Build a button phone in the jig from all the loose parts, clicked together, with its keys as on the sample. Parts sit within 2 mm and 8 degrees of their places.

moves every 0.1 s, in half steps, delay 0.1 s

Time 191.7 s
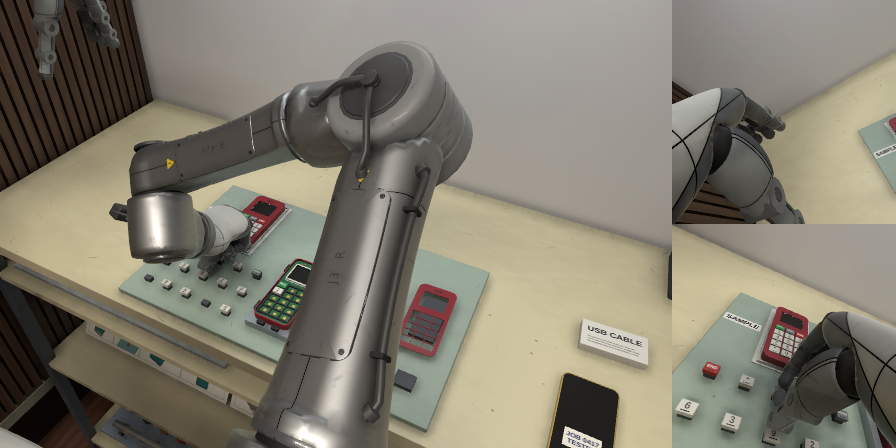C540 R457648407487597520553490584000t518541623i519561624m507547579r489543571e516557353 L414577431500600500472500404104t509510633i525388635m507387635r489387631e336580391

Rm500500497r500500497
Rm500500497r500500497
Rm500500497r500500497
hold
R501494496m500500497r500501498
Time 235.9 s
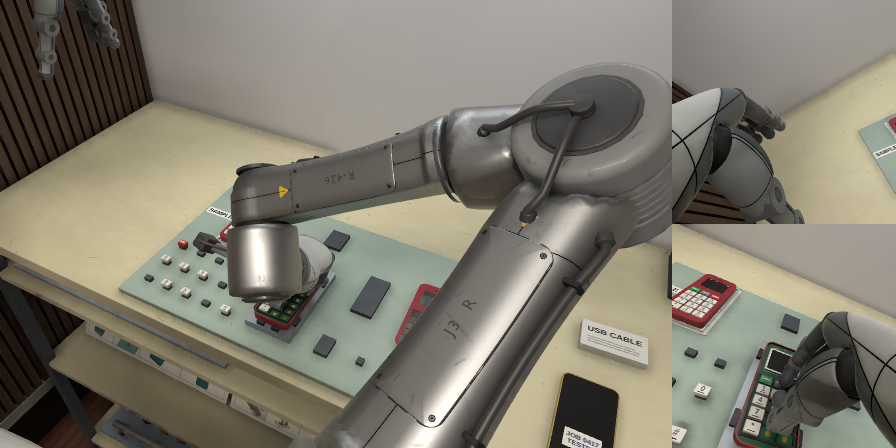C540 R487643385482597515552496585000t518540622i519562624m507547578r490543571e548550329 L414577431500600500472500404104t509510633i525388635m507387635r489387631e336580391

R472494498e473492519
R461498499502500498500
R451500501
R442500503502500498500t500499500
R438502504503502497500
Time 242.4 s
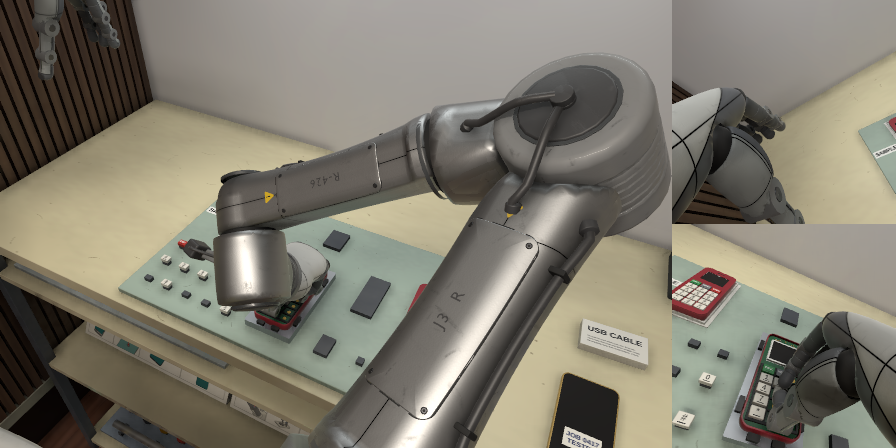C540 R486644382483598515554496584000t518540622i519560624m507547575r489544566e546549331 L414577431500600500472500404104t509510633i525388635m507387635r489387631e336580391

hold
hold
R498500500500498500500
R496500499
R496500499
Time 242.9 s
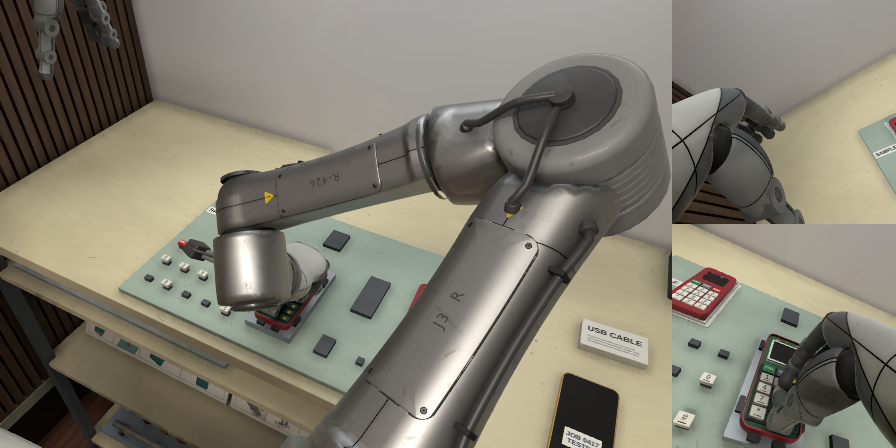C540 R485644382483598515553496584000t518540622i519560624m507547575r489544566e546550331 L414577431500600500472500404104t509510633i525388635m507387635r489387631e336580391

hold
hold
hold
R501498496
hold
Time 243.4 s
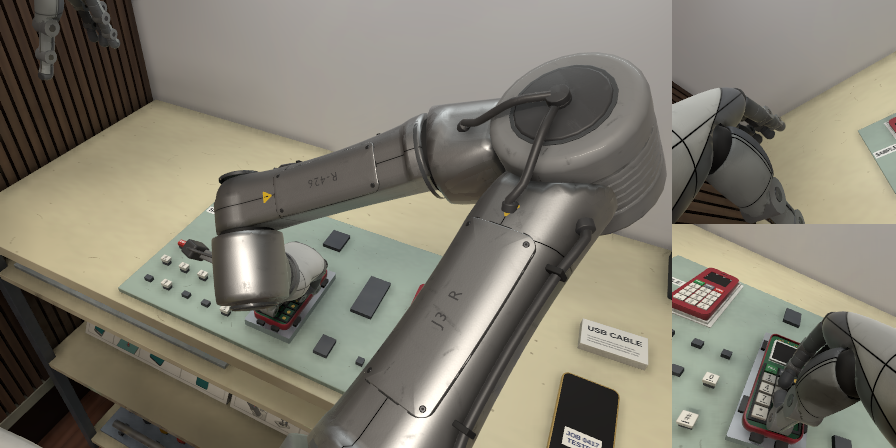C540 R485644382483598514553496585000t518540622i519560624m507547575r489544566e545550331 L414577431500600500472500404104t509510633i525388635m507387635r489387631e336580391

R503498497
hold
hold
hold
Rt500502499i500498499
Rt500499500i500499500
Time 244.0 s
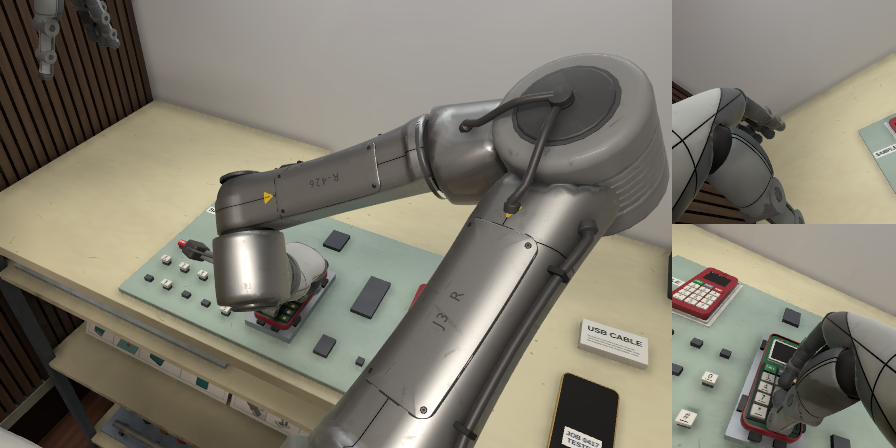C540 R485644382483598514553496585000t518540622i519560624m507547575r489544566e546550331 L414577431500600500472500404104t509510633i525388635m507387635r489387631e336580391

Ri500501500
hold
R500496498
R500492498i500501500m500500502r500499502
Rm500499503r500499504
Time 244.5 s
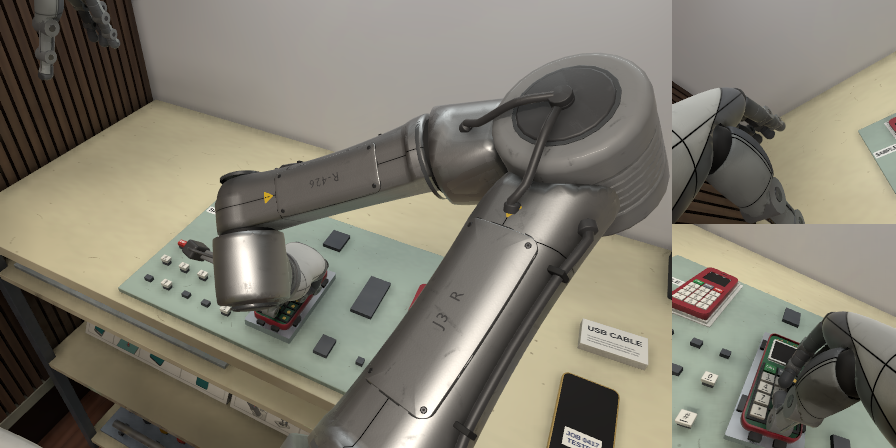C540 R485644382483598514553497585000t518539622i519561624m507547575r489544566e546550331 L414577431500600500472500404104t509510633i525388635m507387635r489387631e336580391

R501496496m500499504
Rm500500502r500500503
R500498498m500501502
hold
R497496497
R492490498
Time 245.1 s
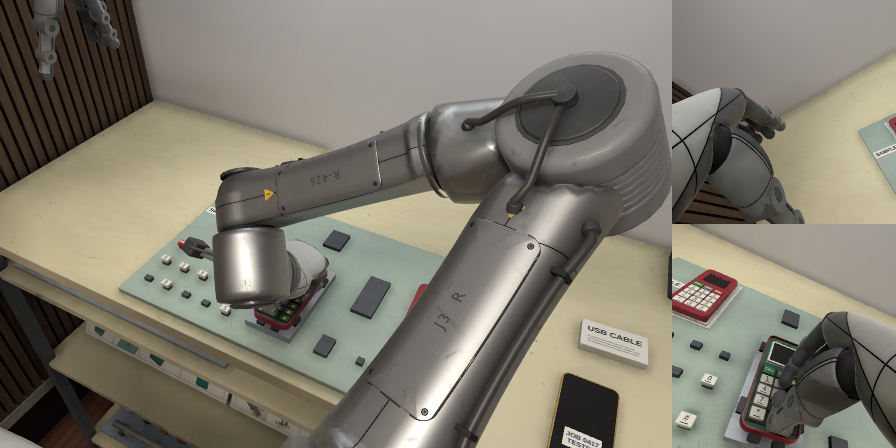C540 R485643382483598515553496585000t518539622i519562624m507547579r490544571e546549330 L414577431500600500472500404104t509510633i525388635m507387635r489387631e336580391

R482488500e479490510
R470492504
R459498507502500498500
R452502512
R444502514502500498500
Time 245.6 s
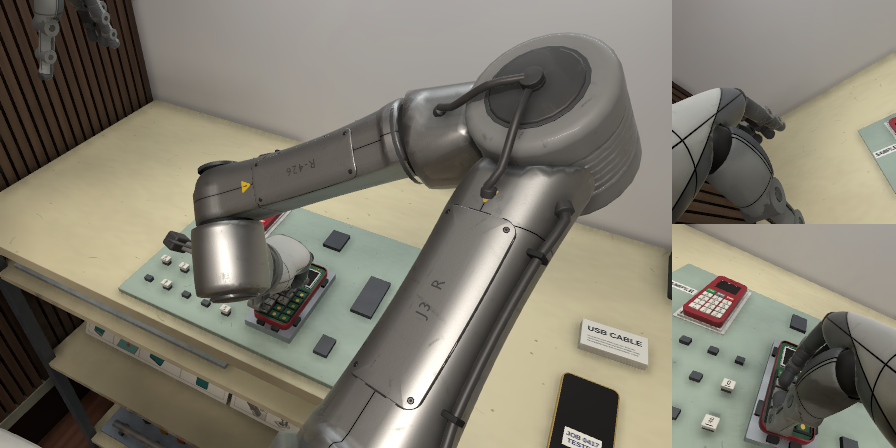C540 R479642383484598515553496585000t518539622i519562624m507547580r490544571e539547334 L414577431500600500472500404104t509510633i525388635m507387635r489387631e336580391

R438502512502500498500
R434500512504500499500t500499500i500501500e431502540
R432500511
R432500511504500499500
R435500514
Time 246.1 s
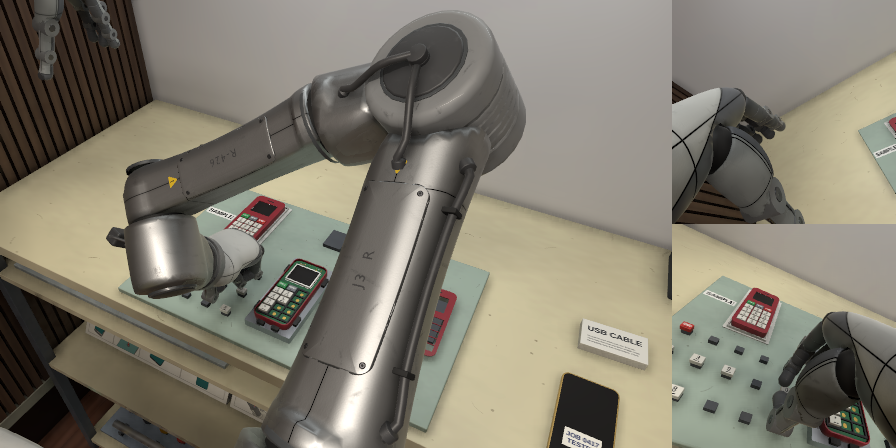C540 R461643387485597517553493584000t518539622i519563624m507547580r490544571e522548345 L414577431500600500472500404104t509510633i525388635m507387635r489387631e336580391

R439500515
R444500514502500498500
R451500509504500499500
R457500509
R468506507
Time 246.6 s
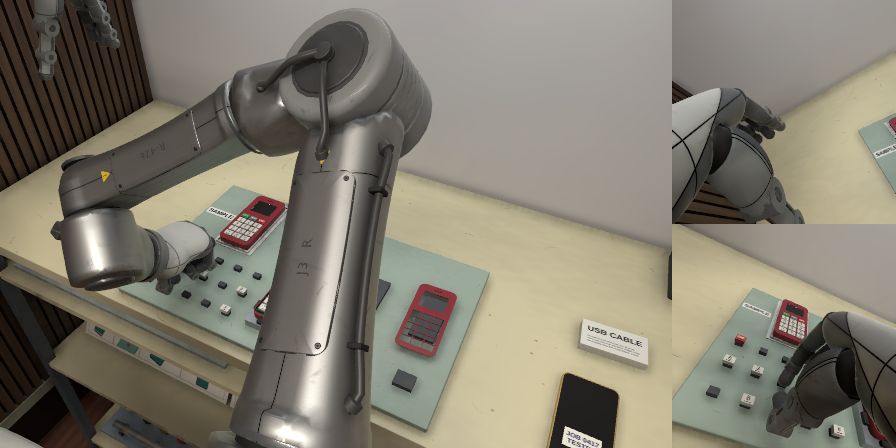C540 R445643391487597519554490584000t518539622i519563624m507547580r490544571e505550352 L414577431500600500472500404104t509510633i525388635m507387635r489387631e336580391

R479518503
R488522499e479514510
R497518497
R500508498
hold
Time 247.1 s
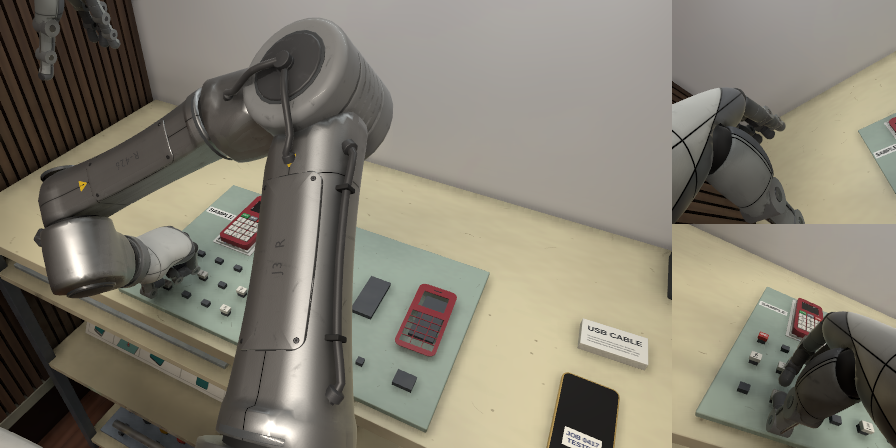C540 R439647393487597520553490584000t518539622i519563624m507547580r490544571e499553354 L414577431500600500472500404104t509510633i525388635m507387635r489387631e336580391

hold
hold
R501500496
R501500494
R501500496
hold
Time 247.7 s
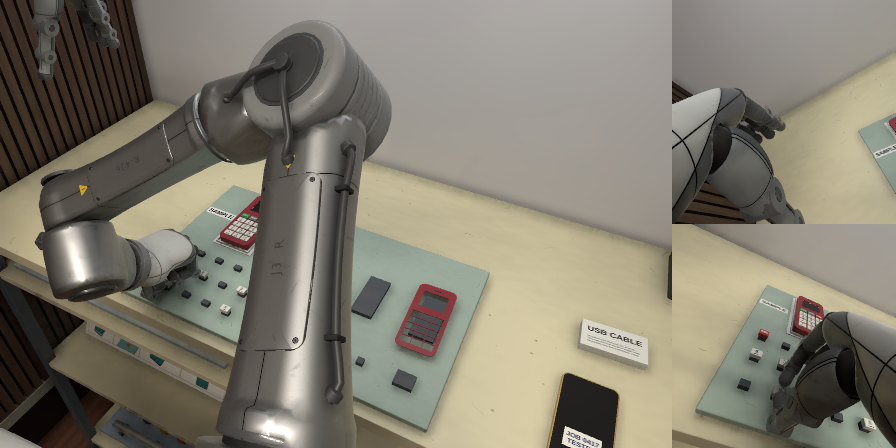C540 R439648392487597520553490584000t518539622i519563624m507547580r490544571e498553355 L414577431500600500472500404104t509510633i525388635m507387635r489387631e336580391

Rt500502500i500498500
Rt501505500i500495500
Ri500495500
Rt501505500i501494499
Rt500503499i501496498r500500499
Ri501496497m500500497r500500497
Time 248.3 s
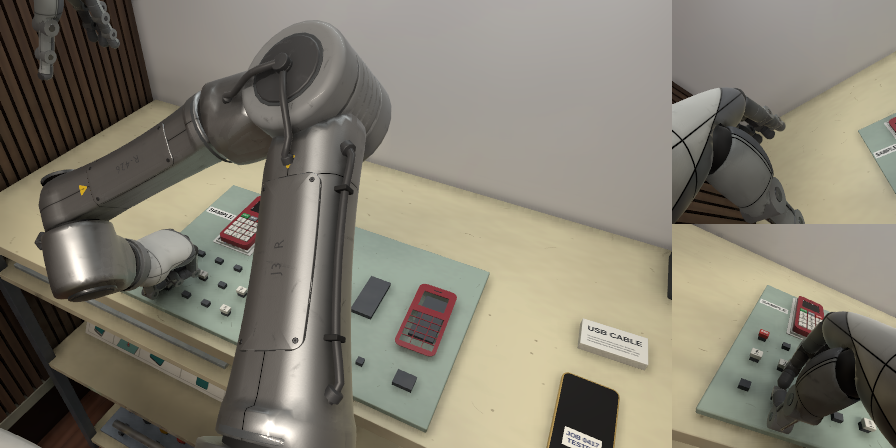C540 R439648392487597520553490584000t518541623i519560625m507547580r490544571e498553355 L414577431500600500472500404104t509510633i525388635m507387635r489387631e336580391

hold
Rt500503498m500500496r500500497
Rr500501498
hold
hold
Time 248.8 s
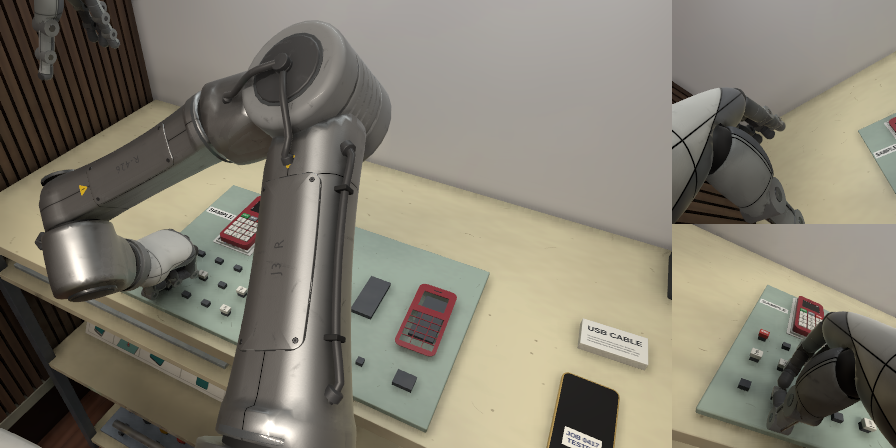C540 R439648392487597520553490584000t518540623i519560624m507547575r490544567e498553355 L414577431500600500472500404104t509510633i525388635m507387635r489387631e336580391

R501490496
R501480496
R512472492
R523470491
R533478489
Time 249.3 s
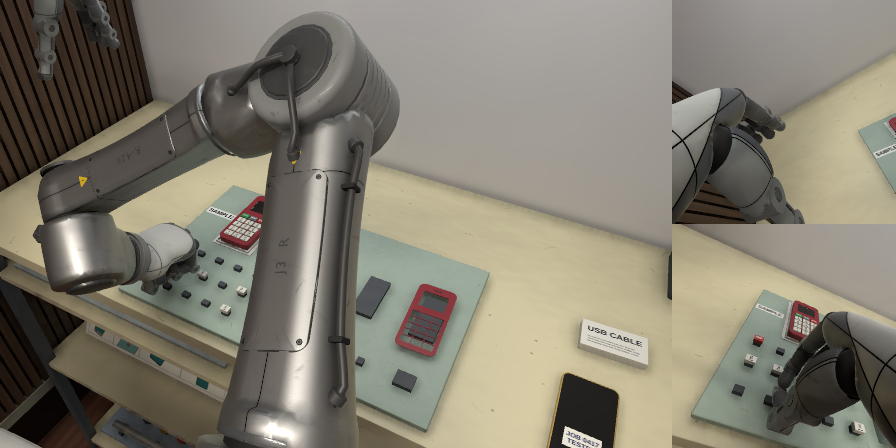C540 R440644392487597520554490584000t518540623i519560624m507547575r490545567e500551353 L414577431500600500472500404104t509510633i525388635m507387635r489387631e336580391

R542490487
R549496484
R555496484498500502500
R559496483
R564498480498500502500
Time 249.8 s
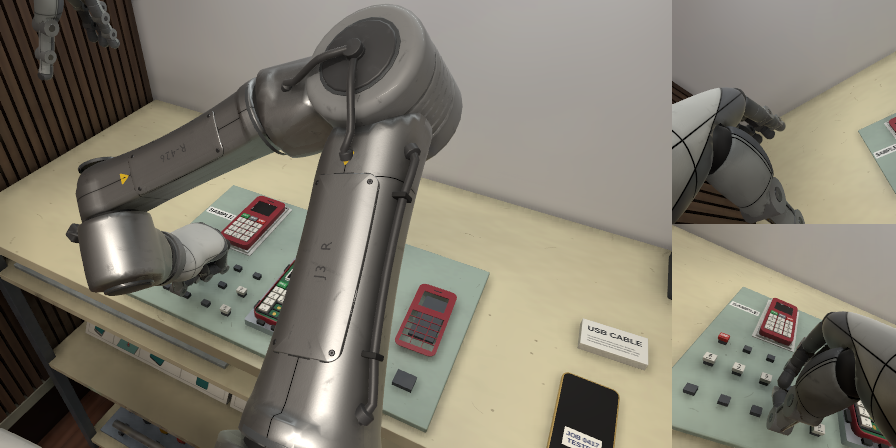C540 R453642388486597519553491584000t518540623i519560624m507547575r490545567e512548349 L414577431500600500472500404104t509510633i525388635m507387635r489387631e336580391

R566500478
R568500479498500502500e565496468
R568500479
R566500478500500502500
R563502477498500502500
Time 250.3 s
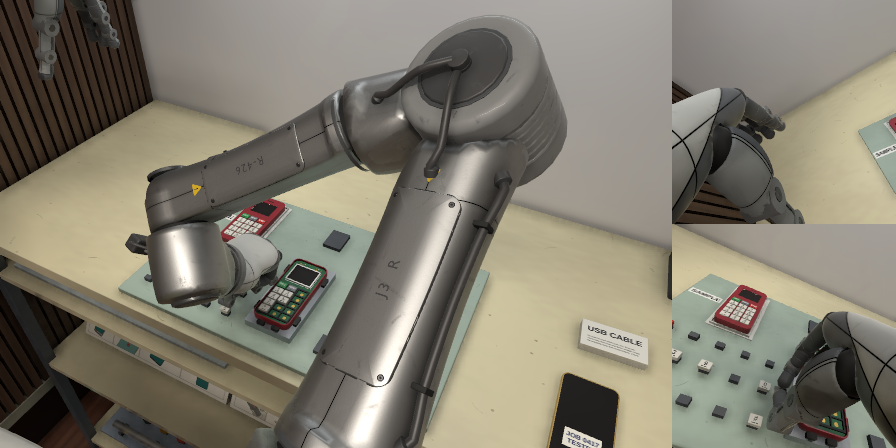C540 R471642383484597518553493584000t518540623i519560624m507547575r490545567e530547340 L414577431500600500472500404104t509510633i525388635m507387635r489387631e336580391

R554502478
R546500480
R538498484500502502500e536500469
R523500489
R508502494
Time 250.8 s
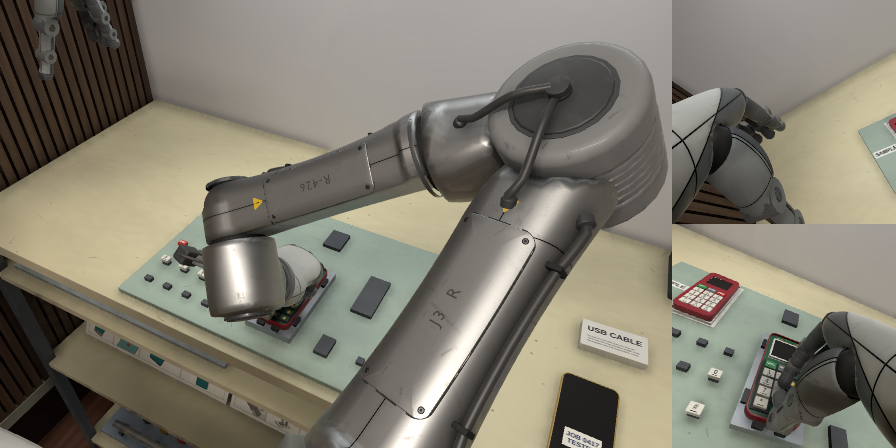C540 R484642379482597517554495584000t518540622i519560624m507547575r490545567e544548330 L414577431500600500472500404104t509510633i525388635m507387635r489387631e336580391

R500502498498500498500
hold
R500498498500500500500
hold
hold
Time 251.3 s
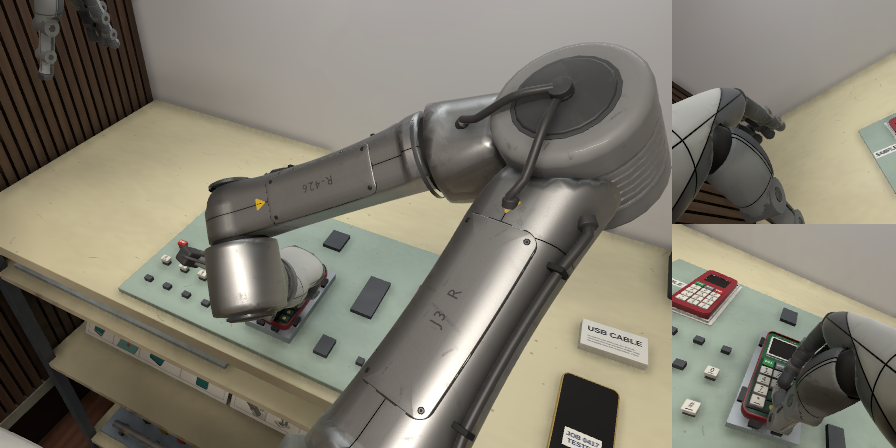C540 R484643378483597516554495584000t518540622i519560624m507547575r490545567e545547330 L414577431500600500472500404104t509510633i525388635m507387635r489387631e336580391

R499500496500504500500
R499502496498506500500
R498504500
R498506502i500497499m500500499r500500499
R500504502
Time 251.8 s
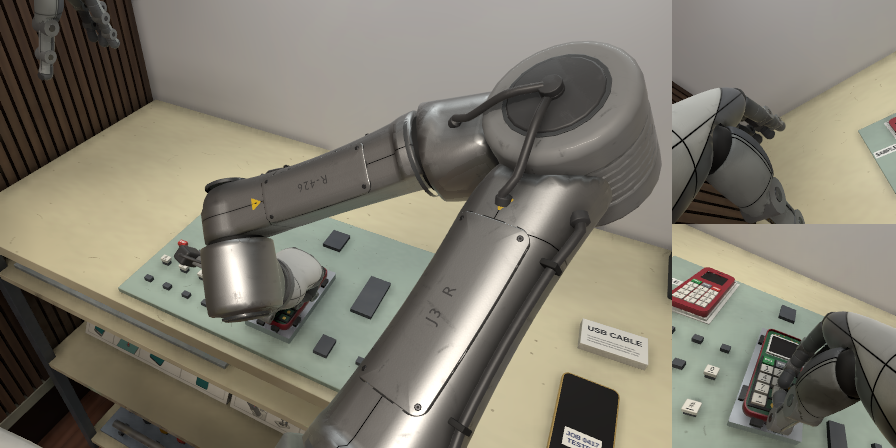C540 R484644378484597516556496583000t518540622i519560624m507547575r490545567e544548331 L414577431500600500472500404104t509510633i525388635m507387635r489387631e336580391

R502502500
R500502498
hold
hold
hold
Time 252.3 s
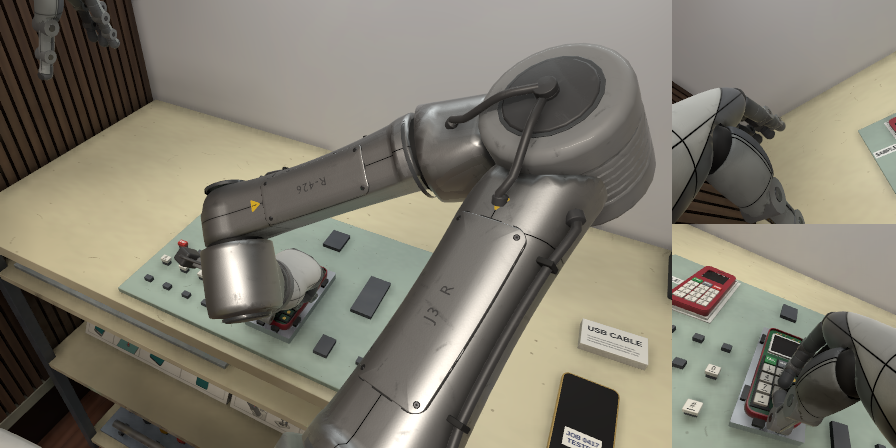C540 R484644379484597516556496583000t518540622i519560624m507547574r490545566e543548332 L414577431500600500472500404104t509510633i525388635m507387635r489387631e336580391

hold
hold
hold
hold
hold
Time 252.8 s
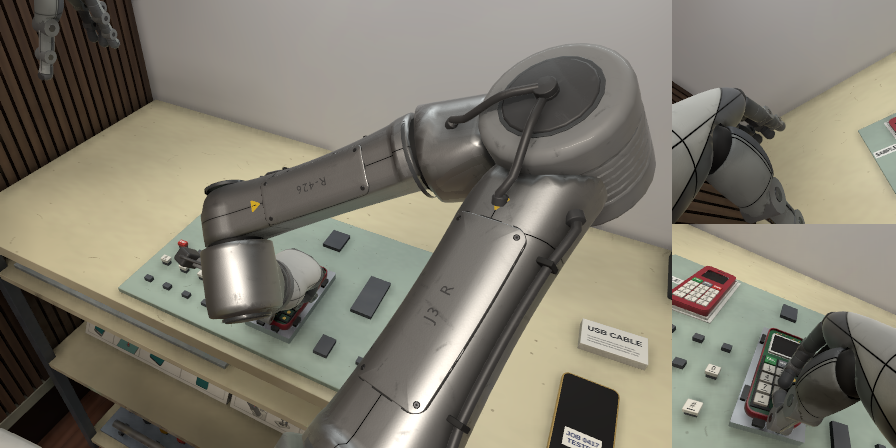C540 R484644379484597516556496583000t518540622i519560624m507547574r490545566e543549332 L414577431500600500472500404104t509510633i525388635m507387635r489387631e336580391

hold
hold
hold
hold
hold
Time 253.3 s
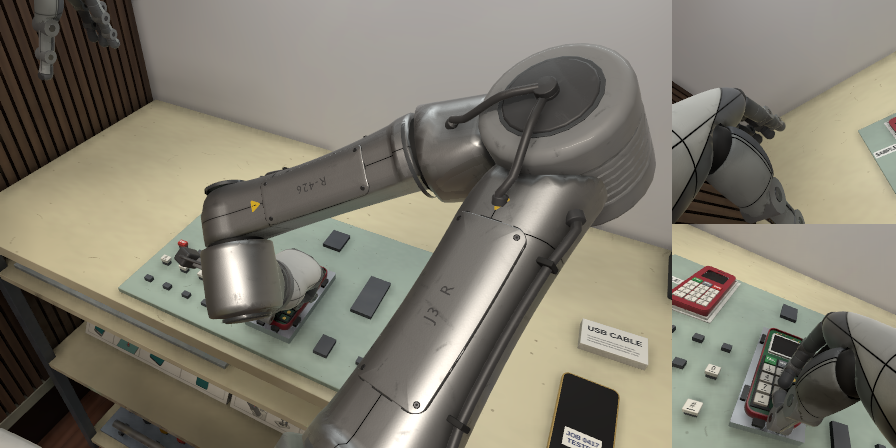C540 R484645379484597516556496583000t518540622i519560624m507547574r490545566e543549332 L414577431500600500472500404104t509510633i525388635m507387635r489387631e336580391

hold
hold
hold
hold
hold
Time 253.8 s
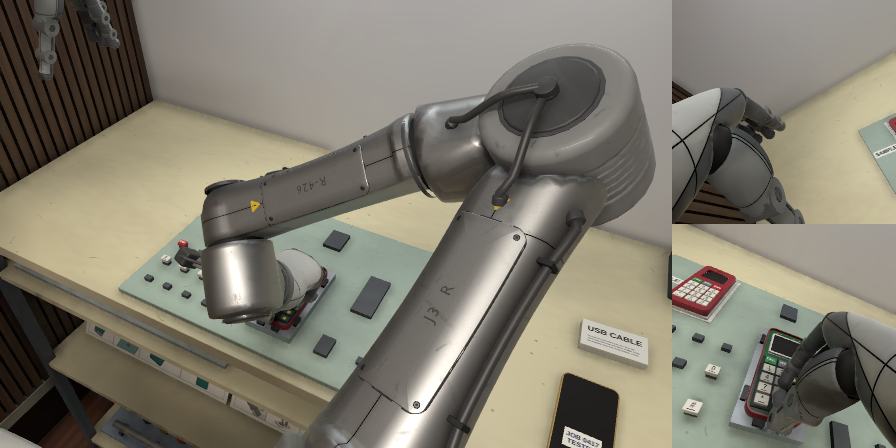C540 R484645379484597516556496583000t518540622i519560624m507547574r490545566e543549332 L414577431500600500472500404104t509510633i525388635m507387635r489387631e336580391

hold
hold
hold
hold
hold
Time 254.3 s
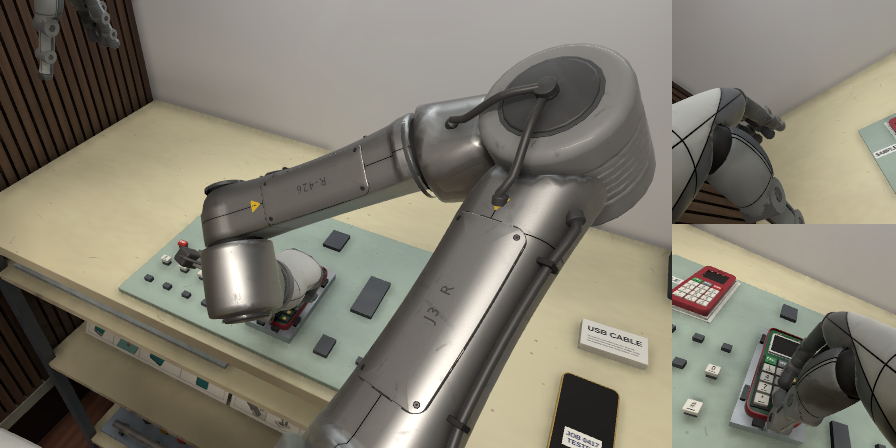C540 R484645379484597516556496583000t518540622i519560624m507547574r490545566e543549332 L414577431500600500472500404104t509510633i525388635m507387635r489387631e336580391

hold
hold
hold
hold
hold
